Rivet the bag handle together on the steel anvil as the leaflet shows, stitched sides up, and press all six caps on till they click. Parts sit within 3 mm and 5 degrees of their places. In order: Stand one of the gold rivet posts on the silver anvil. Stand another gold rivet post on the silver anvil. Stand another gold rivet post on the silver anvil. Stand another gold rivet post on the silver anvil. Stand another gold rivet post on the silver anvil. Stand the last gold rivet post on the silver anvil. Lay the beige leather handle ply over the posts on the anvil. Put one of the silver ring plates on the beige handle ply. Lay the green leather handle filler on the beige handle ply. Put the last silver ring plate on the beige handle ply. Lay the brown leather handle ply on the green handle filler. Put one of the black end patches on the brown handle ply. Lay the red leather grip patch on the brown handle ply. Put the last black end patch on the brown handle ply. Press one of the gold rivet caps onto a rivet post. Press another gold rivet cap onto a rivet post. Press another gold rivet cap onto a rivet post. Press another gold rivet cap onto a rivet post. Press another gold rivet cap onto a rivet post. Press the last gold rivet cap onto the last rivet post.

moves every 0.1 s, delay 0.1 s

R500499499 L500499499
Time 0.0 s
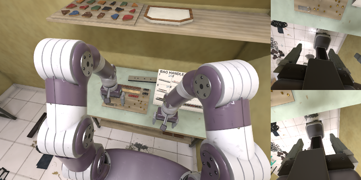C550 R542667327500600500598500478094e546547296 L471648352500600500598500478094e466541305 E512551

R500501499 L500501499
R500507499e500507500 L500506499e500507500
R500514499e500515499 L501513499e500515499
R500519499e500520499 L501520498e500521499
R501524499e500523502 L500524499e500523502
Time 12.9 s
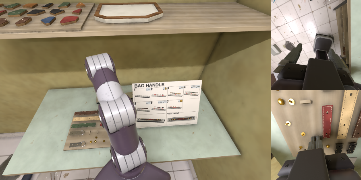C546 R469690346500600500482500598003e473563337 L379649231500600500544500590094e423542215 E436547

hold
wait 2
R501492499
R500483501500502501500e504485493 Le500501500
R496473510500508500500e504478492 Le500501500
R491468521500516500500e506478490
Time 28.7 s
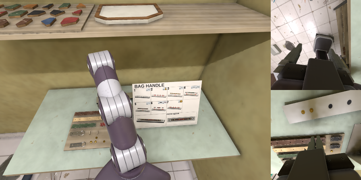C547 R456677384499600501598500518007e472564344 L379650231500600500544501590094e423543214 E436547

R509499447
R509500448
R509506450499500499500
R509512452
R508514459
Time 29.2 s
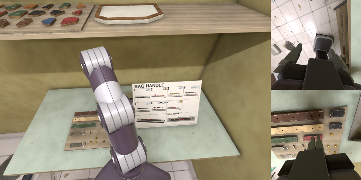C546 R460678357500600501598500518007e471556334 L379650231500600500544500590094e423543214 E436547

R507512467
R505509476
R503506484
R502502492
hold
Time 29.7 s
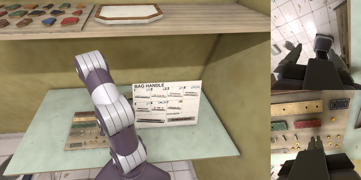C546 R463684341500600500598500518007e468558332 L379650231500600500544500590094e423543214 E436547

R501499499
hold
R501500498
R502501493
R503502488
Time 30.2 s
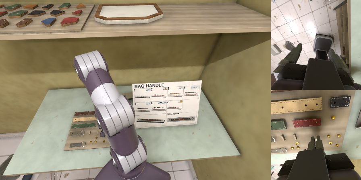C547 R463685340500600500598500518007e468558331 L379650231500600500544500590094e423543214 E436547

R504505487
R503508490e494507504
R502510495e494509507
R501510498e495510507
R501508499e497508505
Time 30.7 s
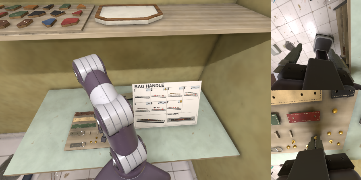C546 R464690336500600500598500518007e465563333 L379651231500600500544500590094e423543214 E436547

R501504499e498505503
R501501499e499502502
Re499501501
hold
R501500499500500500493
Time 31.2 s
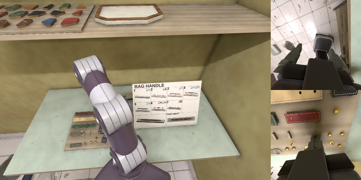C546 R464691336500600500598500518007e464564334 L379651231500600500544500590094e423543214 E436547

hold
hold
hold
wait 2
R501491500
R501481502
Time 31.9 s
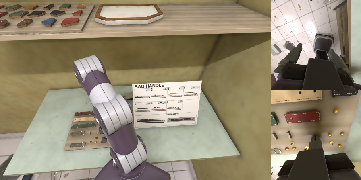C546 R464691335500600500598500518003e464564334 L379651231500600500544500590094e423543214 E436547

R501471513
R501468526
R501476540
R502488551
R503496556
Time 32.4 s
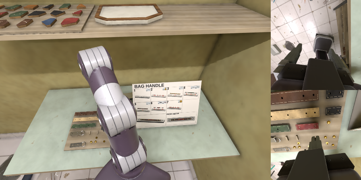C546 R465678349500600499598500518003e472554331 L379651231500600500544500590094e423543215 E436547

R503499557
R503499555
R503499555
R503499555
R503500556
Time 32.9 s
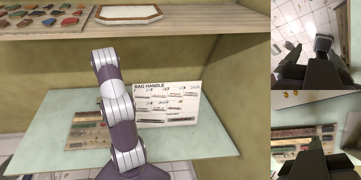C547 R467678378500600499598500518003e477560342 L379651231500600500544500590094e423543214 E436547

R502503555502500501500
R502506553
R503510546
R502513537
R501511527
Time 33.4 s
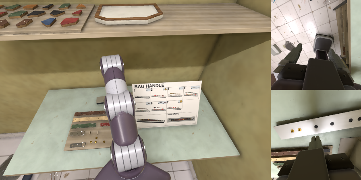C547 R468681404500600499598500517003e479575354 L379651231500600500544500590094e423543214 E436547

R501507518501500500500
R500503508
R500500502
hold
hold
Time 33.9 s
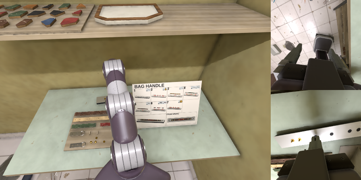C547 R469684411500600500598500517003e479583359 L379651231500600500544500590094e423543214 E436547

R500504498
R501508497
R501508498
R500506499
R500504499
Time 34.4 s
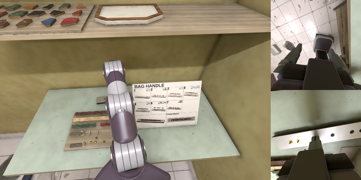C547 R469687411500600500598500517003e479584359 L379651231500600500544500590094e423543214 E436547

R500503499
R501502499
R501503498
hold
hold
R500502497
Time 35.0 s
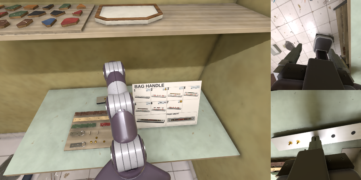C546 R468689412500600500598500517003e479586360 L379651231500600500544500590094e423543215 E436547

R500501497
hold
R499501498
hold
R500501500
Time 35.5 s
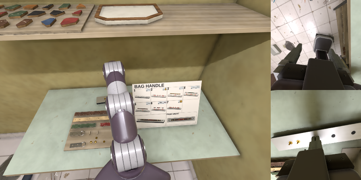C547 R468688411500600500598500517003e478586360 L379651231500600500544500590094e423543214 E436547

hold
R502501500
R502500499
R502499498
R502499497
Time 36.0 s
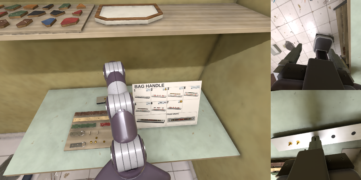C547 R469689411500600500598500517003e479586360 L379651231500600500544500590094e423543214 E436547

R501499496
hold
R500499496
R500500497
R500501497
hold
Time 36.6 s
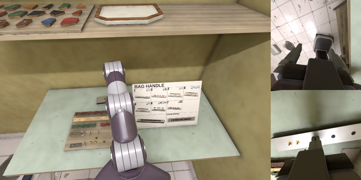C547 R468689411500600501598500517003e479585359 L379651231500600500544500590094e423543214 E436547

hold
R500499499500500500500
hold
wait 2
R500499499500500500515
R500499499500500500510
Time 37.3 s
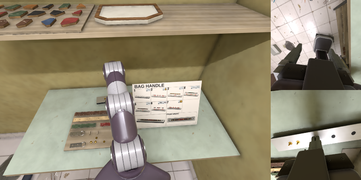C547 R468689411500600501598500517008e479586360 L379651231500600500544500590094e423543214 E436547

R501498499
R500493497
R500485494
R498477483500503500500
R497472469499506500500
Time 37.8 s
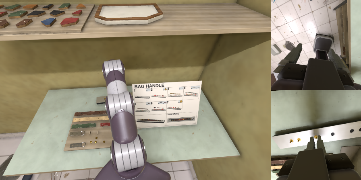C547 R468685410500600501599500517013e479583358 L379651231500600500544501590094e423543214 E436547

R497477456499508500500
R497487448499510500496
R499495444499511500500
R502498444499511500500
R504499444499511500500
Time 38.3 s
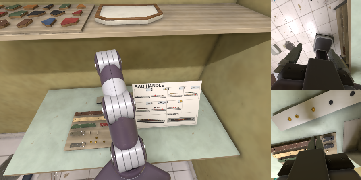C547 R466678386500600501600500500007e478565347 L379651231500600500544501590094e423543214 E436547

R507499444499511500500
R510499444499511500500
R513500445499511499500
R517504446499511499500
R520509450499510500500
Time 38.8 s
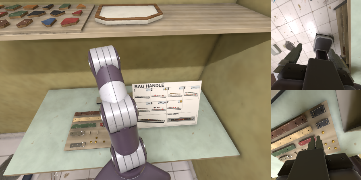C546 R470678357500600501598500480007e478555335 L379651231500600500544500590094e423543214 E436547

R521512456499509500500
R519514464500507500500
R515512474500505500500e501508510 Le500501500
R511508483500504500500
R506504491
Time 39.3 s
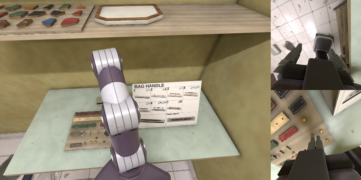C546 R479684338500600501594500467007e480557334 L379651231500600500544500590094e423543215 E436547

hold
hold
R501499499
hold
R499500494
R496501487
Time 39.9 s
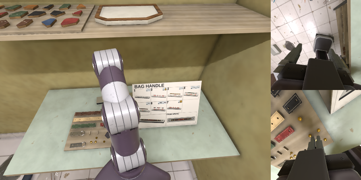C546 R480685336500600501594500466007e480558336 L379651231500600500544500590094e423543214 E436547

R495504485
R496508488
R499510492
R500510497
R500508500
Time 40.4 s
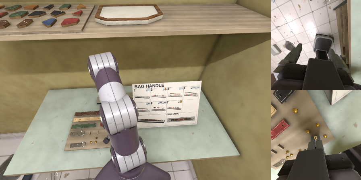C546 R478689331500600500594500466007e476562336 L379651231500600500544500590094e423543214 E436547

R501505500
R501502500500500500500
R500500499
hold
R501499499500500500493
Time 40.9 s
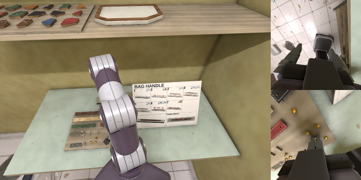C546 R478691331500600500594500466007e475565338 L379651231500600500544500590094e423543214 E436547

hold
hold
hold
R500490500
R499480502
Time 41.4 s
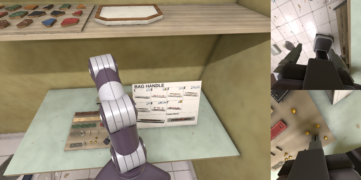C547 R478691331500600500594500466002e475564338 L379651231500600500544500590094e423543214 E436547

R495471514500498500500
R491468527500495500500
R487477540499493500500e507484489
R484489550500491500500e502499504
R485497555500491500500e499508515
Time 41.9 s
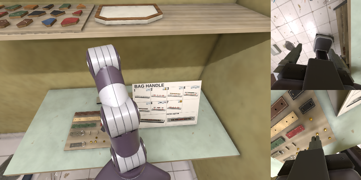C546 R474678345500600500596500474002e479552331 L379650231500600500544500590094e423543215 E436547

R486499556500491500500
R488499555501491500500
R489499555501490501500
R492499555501490501500
R496499555501491500500
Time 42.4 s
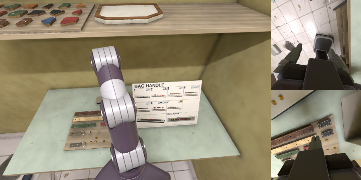C547 R468677374500600499600500491002e478558340 L379650231500600500544500590094e424543214 E436547

R500499556502491500500
R505500555502491501500
R514502553501491501500
R522505548501491500500
R528510537502492500500
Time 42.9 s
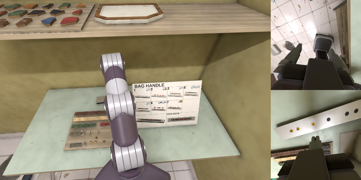C547 R471678403500600499600500508002e480571353 L379650231500600500544500590094e424543214 E436547

R530513526502493500500
R525511515501495500500
R517507507501497500500
R509503502
hold
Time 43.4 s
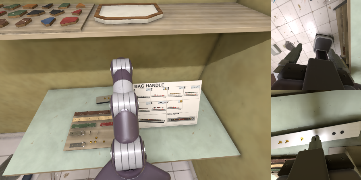C547 R483683414499600500598501517002e487582360 L379650231500600500544500590094e423543214 E436547

hold
hold
R501504498
R501508498
R500509498
R500506499
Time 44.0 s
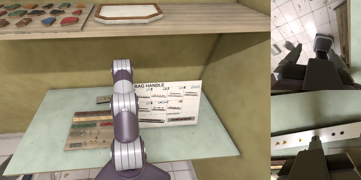C547 R483686414500600500598500517002e488584360 L379650231500600500544500590094e423543214 E436547

R500504499
R501503499
R501503499
hold
R500502499
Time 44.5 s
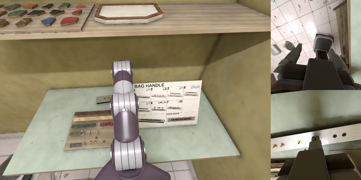C547 R483688414500600500598500517002e488585361 L379650231500600500544500590094e423543214 E436547

hold
hold
R500501499
R500500499500500500515
R500499499500500500511
hold
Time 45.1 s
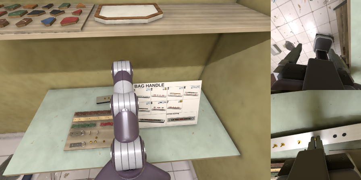C547 R483688414500600500598500517017e487586361 L379650231500600500544500590094e423543214 E436547

hold
R501498498
R500492498
R496484496
R485475488500501500500
R474471480500502500500
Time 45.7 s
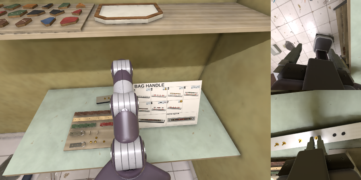C547 R482684413500600500599500517013e486580359 L379650231500600500544501590094e423543214 E436547

R466478470500502500500
R463489462499503500496
R465496457499503500500
R469499455500503500500
R472499452500503500500
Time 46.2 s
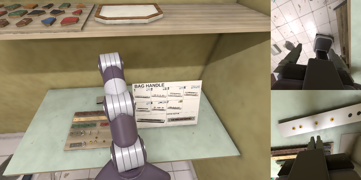C547 R465677398500600501599500513009e477570351 L379650231500600500544501590094e424543214 E436547

R475499449499504500500
R478499448
R480499447499503501500
R482499447499503501500
R484500446499503500500e483488477
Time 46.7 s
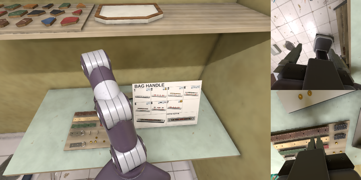C547 R452677372500600501600500507009e469561338 L379650231500600500544501590094e424543214 E436547

R486504446499503500500e483491479
R488509448499503500500e482497481
R491514454499503500500e482503484
R493514463e484506488
R495512472499502501500e487506492
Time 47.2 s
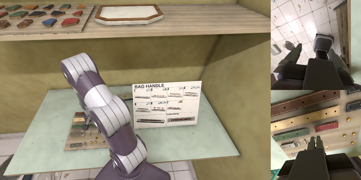C546 R444682346501600501600499502009e459558327 L379651231500600500544500590094e423543215 E436547

R498508481e491504495
R499503491e495502498
Re498501499
R500500499
hold
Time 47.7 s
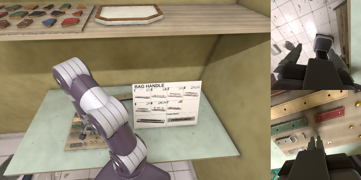C546 R443685338500600500600500500009e455560325 L379651231500600500544500590094e423543214 E436547

R501499498
R501500494
R501502489
R501505488
R501508490
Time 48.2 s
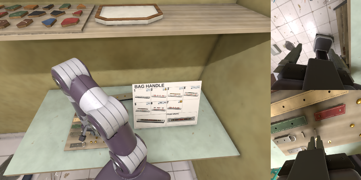C546 R443686335500600500600500500009e454560324 L379651231500600500544500590094e423543214 E436547

R501510494
R501510498
R501508500
R500504500
hold
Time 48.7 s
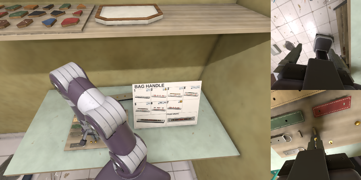C547 R443691333500600500600500500009e451565324 L379651231500600500544500590094e423543214 E436547

R501500499
R501500499501500500491
hold
R501500500
hold
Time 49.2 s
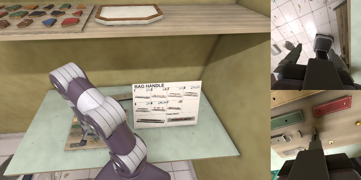C546 R443691333500600500600500500002e451565325 L379651231500600500544500590094e423543215 E436547

hold
hold
R501491500
R501481503500501500500
R503471515500503500500
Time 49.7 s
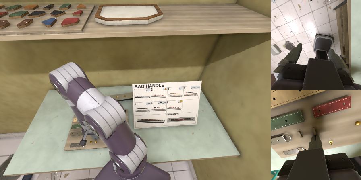C546 R443690333500600500600500500003e452564324 L379651231500600500544500590094e423543214 E436547

R505468529500506500500
R507476543499508500500
R509489552500510499500
R510497557500511499500
R511499557501511500500
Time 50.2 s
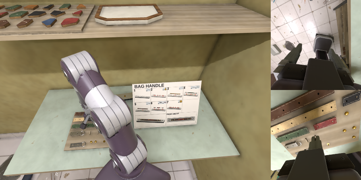C546 R445678350499600499599500489003e462556328 L379651231500600500544500590094e423543215 E436547

R513499556501511500500
R515499556501511500500
R516499556501511500500
R518500555501512499500
R521500554501512499500
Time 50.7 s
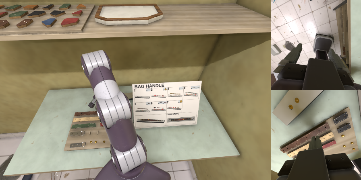C547 R453678379499600499595500469003e469564342 L379651231500600500544500590094e423543214 E436547

R523499553502511500500
R527499550502511500500
R532499548501511500500
R538499543501511500500
R543500538501511500500
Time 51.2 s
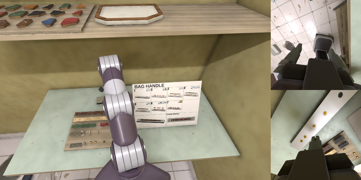C547 R466678406500600499586500450003e478576355 L379651231500600500544500590094e423543214 E436547

R548502527501511499500
R552505517501511499500
R548509506501510499500
R541513498501508500500
R530512495501505499500
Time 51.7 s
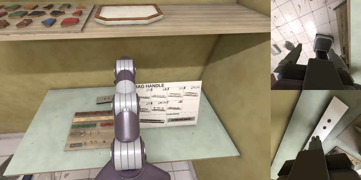C547 R490680419500600500575500434003e492584361 L379651231500600500544500590094e423543214 E436547

R520508495500503499500
R509503496500502500500
R503500498
hold
hold
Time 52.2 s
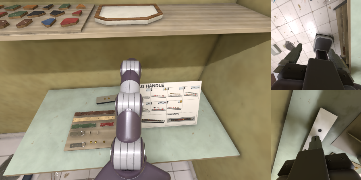C547 R499684417500600500571500429003e497585361 L379651231500600500544500590094e423543214 E436547

R501504498
R501508498
R501508498
R500506498
R500505498
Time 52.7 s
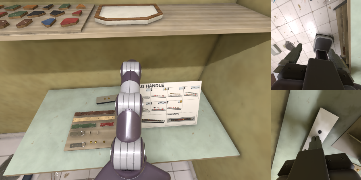C547 R500688417500600500571500429003e497587362 L379651231500600500544500590094e423543214 E436547

R500504499
R500502499
R501502499
hold
hold
R500501499
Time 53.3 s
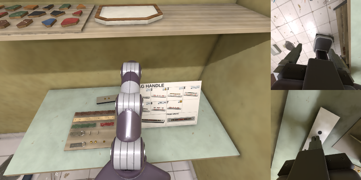C546 R500689417500600500571500429003e497588363 L379651231500600500544500590094e423543214 E436547

R500500499500500499515
R500500499500500500510
R500498499
R499491499
R495483500
